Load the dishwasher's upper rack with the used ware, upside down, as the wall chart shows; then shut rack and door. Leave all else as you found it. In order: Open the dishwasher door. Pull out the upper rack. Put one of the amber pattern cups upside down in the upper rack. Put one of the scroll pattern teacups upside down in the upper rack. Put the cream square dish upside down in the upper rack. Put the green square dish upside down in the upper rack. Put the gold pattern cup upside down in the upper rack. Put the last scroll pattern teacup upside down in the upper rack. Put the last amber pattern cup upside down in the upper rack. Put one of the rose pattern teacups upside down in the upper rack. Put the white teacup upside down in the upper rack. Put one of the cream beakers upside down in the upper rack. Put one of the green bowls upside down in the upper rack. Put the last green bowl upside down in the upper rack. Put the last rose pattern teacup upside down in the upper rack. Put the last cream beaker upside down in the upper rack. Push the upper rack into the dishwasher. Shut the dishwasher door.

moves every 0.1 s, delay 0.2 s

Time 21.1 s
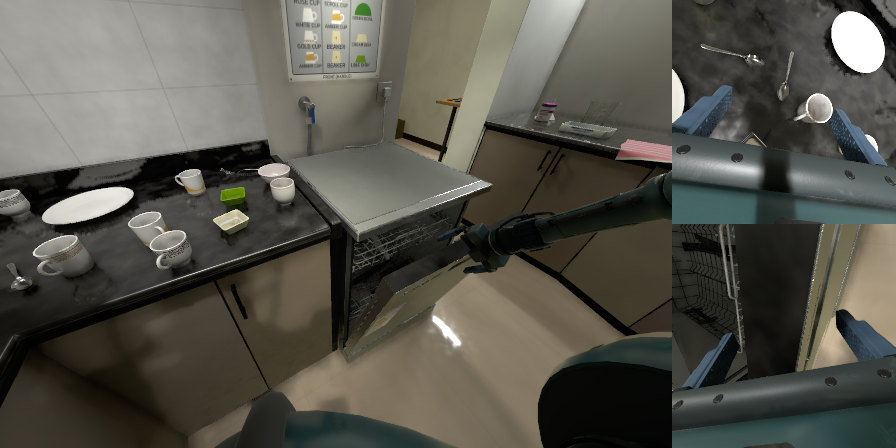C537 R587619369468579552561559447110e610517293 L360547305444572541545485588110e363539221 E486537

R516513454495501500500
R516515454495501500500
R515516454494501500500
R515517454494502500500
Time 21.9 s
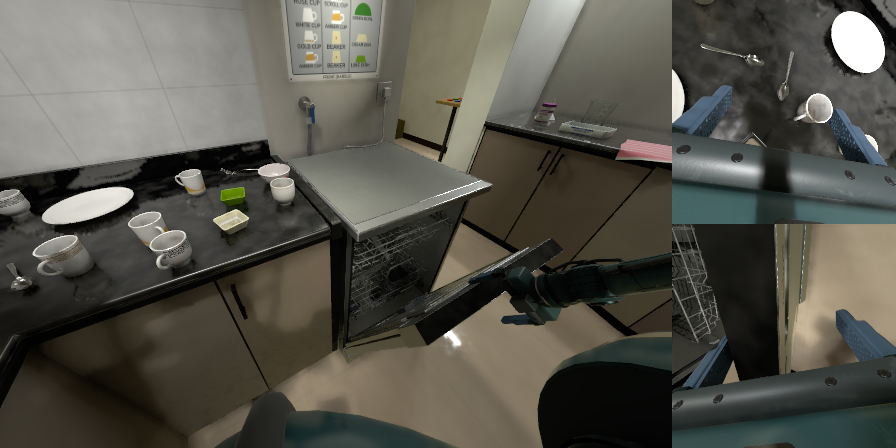C537 R599631334471586542558551437110e621518274 L360546305444572541545485588110e363539221 E486537

R514522458495501499500
R513524458495502499500
R512525458494502499500
R513527458493502499500
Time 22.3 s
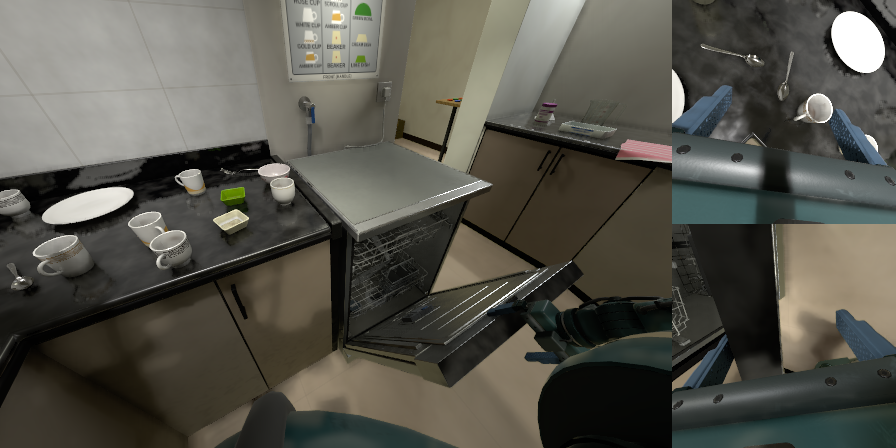C537 R605640316472589537556546431110e625522268 L360546305444572541545485588110e363539221 E486537

R513528460494502499500
R513529460494502499500
R511530461494502499500
R511532461494502499500
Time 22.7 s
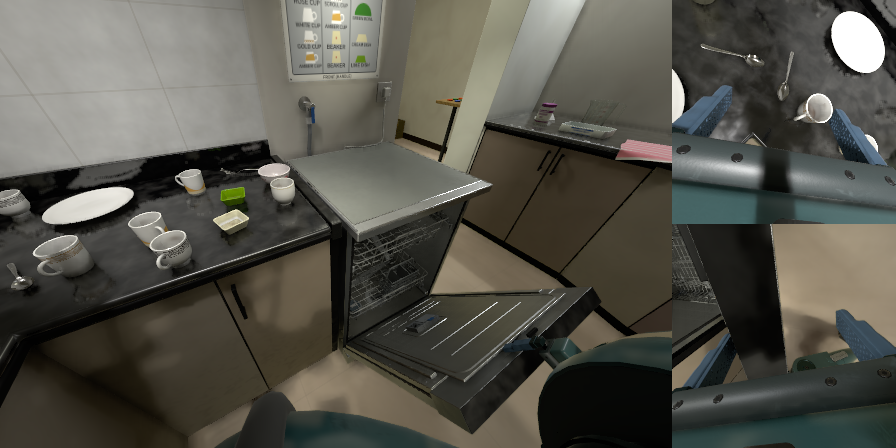C537 R610651299473592530554540426110e627529264 L360546305444572541545485588110e363539221 E486537

R510533462494502499500
R510533464494502498500
R509533466494502498500
R507533469494502499500
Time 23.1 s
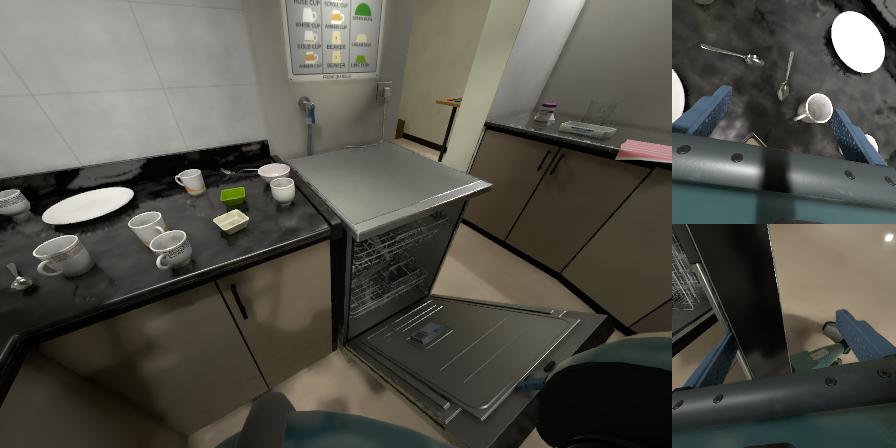C537 R614665283475594523551533421110e628539264 L360546305444572541545485588110e363539221 E486537

R505530474495502499500
R503525480496502499500
R503519486497501499500
R501513489
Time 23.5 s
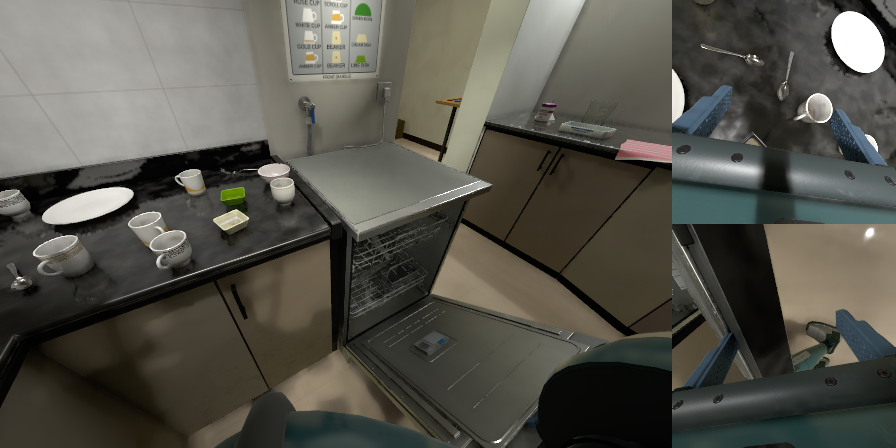C537 R617677271477596517549527417110e627550266 L360546305444572541545485588110e363539221 E486537

R502496494499500499500
R504479499
R500466513502501500500
R493461527505501502494
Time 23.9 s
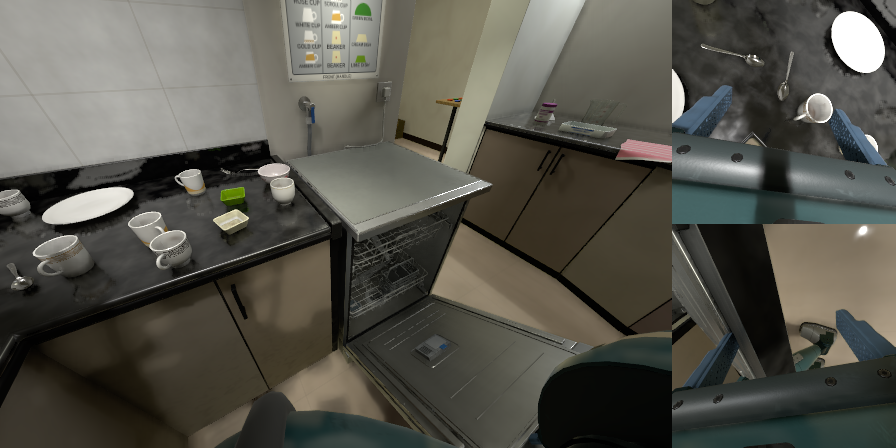C537 R618679267478596515548524416110e627549266 L360546305444572541545485588110e363539221 E486537

R487463539510501503500e502467491
R484469546516501505494e502478488
R482473549518502506500e501487491
R481475550519502506494
